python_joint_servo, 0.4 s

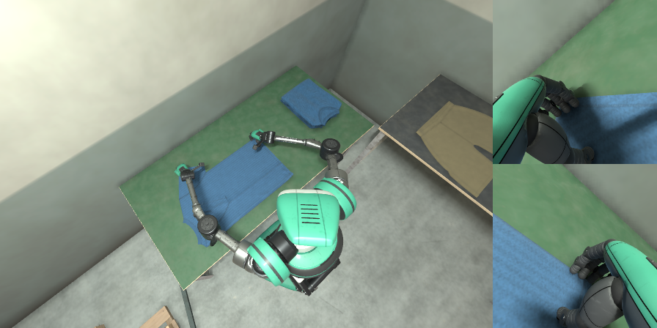R joints 74 50 -75 87 47 -54 46, 644 -247 17, 5 0 -100, 100 0 5, 49, tips 15 15 124, 21 79 126, 4 79 125, -12 80 122, -27 82 109. L joints 90 22 -95 40 73 -41 27, 760 223 16, 5 2 -100, -100 1 -5, 59, tips 14 -10 124, 21 -84 125, 4 -84 125, -13 -85 122, -27 -87 109. Torso joints 211. Base. Camera 57 259 1366, 34 -24 -91, -65 -76 -4
right.servo_j([1.297, 0.879, -1.310, 1.522, 0.816, -0.935, 0.805])
right.gripper.move(0.049)
right.move_thumb(0.015, 0.015, 0.124)
right.move_index(0.021, 0.079, 0.126)
right.move_middle(0.004, 0.079, 0.125)
right.move_ring(-0.012, 0.080, 0.122)
right.move_little(-0.027, 0.082, 0.109)
left.servo_j([1.564, 0.389, -1.657, 0.693, 1.272, -0.712, 0.467])
left.gripper.move(0.059)
left.move_thumb(0.014, -0.010, 0.124)
left.move_index(0.021, -0.084, 0.125)
left.move_middle(0.004, -0.084, 0.125)
left.move_ring(-0.013, -0.085, 0.122)
left.move_little(-0.027, -0.087, 0.109)
torso.move(0.211)
base.move(0.000, 0.000, 0.000)

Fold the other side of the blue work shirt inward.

right.servo_j([1.305, 0.860, -1.314, 1.491, 0.848, -0.957, 0.774])
right.move_thumb(0.015, 0.016, 0.124)
right.move_index(0.021, 0.078, 0.126)
right.move_middle(0.004, 0.080, 0.125)
right.move_ring(-0.012, 0.076, 0.122)
right.move_little(-0.027, 0.078, 0.109)
left.servo_j([1.554, 0.346, -1.638, 0.611, 1.313, -0.733, 0.395])
left.gripper.move(0.056)
left.move_thumb(0.016, -0.014, 0.125)
left.move_index(0.021, -0.082, 0.125)
left.move_middle(0.004, -0.083, 0.125)
left.move_ring(-0.013, -0.081, 0.122)
left.move_little(-0.027, -0.083, 0.109)
